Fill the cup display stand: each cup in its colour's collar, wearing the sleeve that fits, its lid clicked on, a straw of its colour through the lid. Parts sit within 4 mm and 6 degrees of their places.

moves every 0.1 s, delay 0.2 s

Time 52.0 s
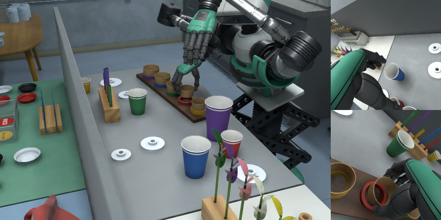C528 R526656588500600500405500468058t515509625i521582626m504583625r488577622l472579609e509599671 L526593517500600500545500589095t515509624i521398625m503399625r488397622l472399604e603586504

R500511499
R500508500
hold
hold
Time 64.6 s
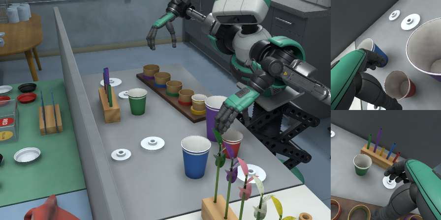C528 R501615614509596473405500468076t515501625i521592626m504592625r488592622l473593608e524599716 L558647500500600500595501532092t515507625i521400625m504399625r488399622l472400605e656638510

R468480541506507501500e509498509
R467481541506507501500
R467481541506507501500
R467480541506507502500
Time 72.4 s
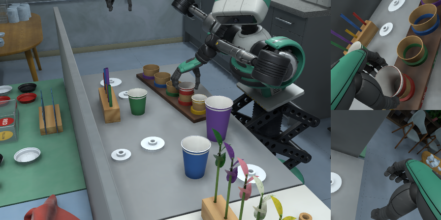C528 R452592676500600500400500503076t515501625i521592626m504592625r488592622l473593608e528596719 L526653589500600501598501479063t515493624i521416625m504415625r488421622l473419609e583599504

Lt500502500i500498500m500498500r500498500l500498500
L500499500t500503500i500497500m500497500r500497500l500497500
L500497500t500503500i500497500m500496500r500496500l500496500
L499488500t500508500i500491500m500491500r500487500l500488498
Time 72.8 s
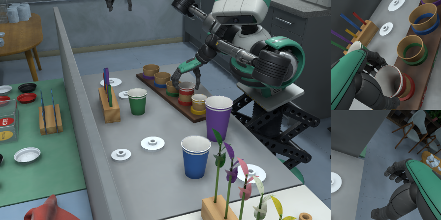C528 R452592676500600500400500503076t515501625i521592626m504592625r488592622l473593608e528596719 L526653589500600501598501479066t515495624i521414625m504414625r488420622l473417609e583599504

L496479499t500512500i500486500m500486500r500481500l500484495
L487474497t500513499i500485499m500486500r500480500l500485494
L476474493t500508499i500491499r500488499
L464478490500500499500m500496500e493494505
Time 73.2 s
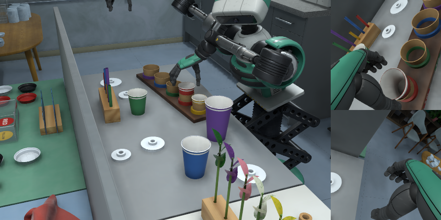C528 R452592676500600500400500503076t515501625i521592626m504592625r488592622l473593608e528596719 L525647589499600501598501479089t515506625i521402625m504402626r488404622l473403606e584598504

L455483487e487497508
L450489486e483499510
L449494486e482501510
L448498485
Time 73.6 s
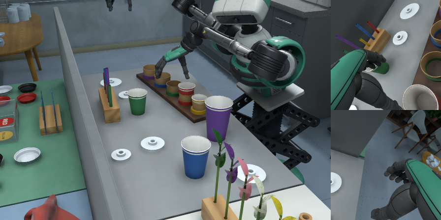C528 R452592676500600500400500503076t515501625i521592626m504592625r488592622l473593608e528596719 L509639584501600501598500479096t515511623i521396624m504396626r488396621l472397603e581595507

L448500485
L451504486
L457507488
L469511491e485506510
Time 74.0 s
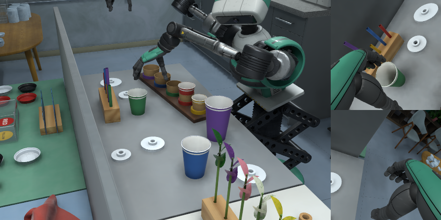C528 R452592676500600500400500503076t515501625i521592626m504592625r488592622l473593608e528596719 L488638578501600501598499479096t515511623i521396624m504396626r488395621l472397603e572597512

L481513495e492502506
L492509498e497502502
hold
hold
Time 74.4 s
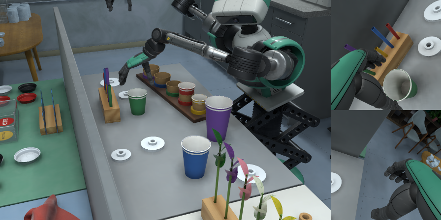C528 R452592676500600500400500503076t515501625i521592626m504592625r488592622l473593608e528596719 L476643575501600501598500479096t515511623i521396624m504396626r488395621l472397603e566599516

hold
L500508500t500499500i500506501m500502500r500504500l500502501
L500517500t500494501i500512501m500508500r500509500l500506503
L500523500t500490501i500514501m500511500r500513500l500508504
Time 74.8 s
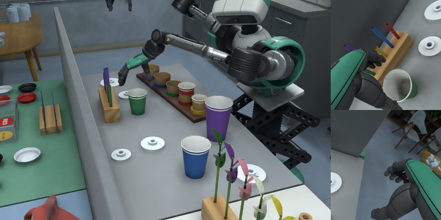C528 R452592676500600500400500503076t515501625i521592626m504592625r488592622l473593608e528596719 L476643575500600501598500480096t515511623i521396625m504396626r488396621l472397603e566600516

L500522500t500486501i500505500m500511500r500511500l500504502
L500517500t500490500i500504500m500504500r500506500l500503502
L501510500t500497500m500505500r500503500l500504502
L501505500499500500500i500503500m500501500r500503500l500506502
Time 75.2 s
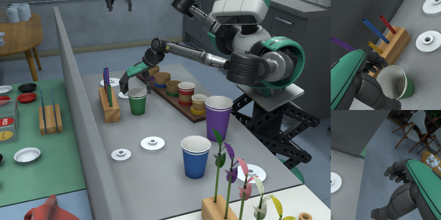C528 R452592676500600500400500503076t515501625i521592626m504592625r488592622l473593608e528596719 L476652575500600501598500480076t515499625i521408626m504408626r488409621l472404607e565603515

hold
Lt500497500i500502500m500501500r500504500l500505501
L500499500
Ll499499499
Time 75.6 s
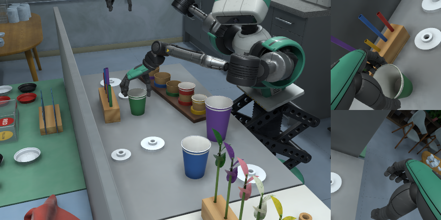C528 R452592676500600500400500503076t515501625i521592626m504592625r488592622l473593608e528596719 L476654575500600500598500480074t515499625i521410625m504409626r488412621l473413610e565604515

Lt500497500i500503500m500501500r500502500l499498499
hold
L500499500t500496500r500502500l499498498
Lm500501499
Lr500501500
